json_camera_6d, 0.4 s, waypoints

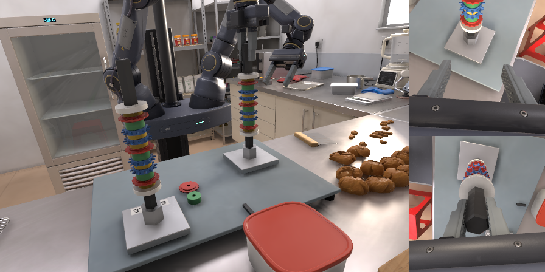R 119 -221 683, 9 93 37, 59 25 -77, 24. L 243 -184 835, -47 87 -17, -66 -22 71, 67. Base. Camera 1213, -8 -93 -36
{"right": {"position": [0.119, -0.221, 0.683], "rotation": [0.801, -0.284, 0.527, 0.592, 0.249, -0.766], "gripper": 0.024}, "left": {"position": [0.243, -0.184, 0.835], "rotation": [-0.585, -0.443, -0.679, -0.664, -0.220, 0.715], "gripper": 0.067}, "base": [0.000, 0.000, 0.000]}

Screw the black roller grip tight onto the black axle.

{"right": {"position": [0.119, -0.222, 0.683], "rotation": [0.794, -0.287, 0.536, 0.602, 0.246, -0.759], "gripper": 0.050}, "left": {"position": [0.243, -0.184, 0.835], "rotation": [-0.585, -0.443, -0.679, -0.664, -0.220, 0.715], "gripper": 0.067}, "base": [0.000, 0.000, 0.000]}
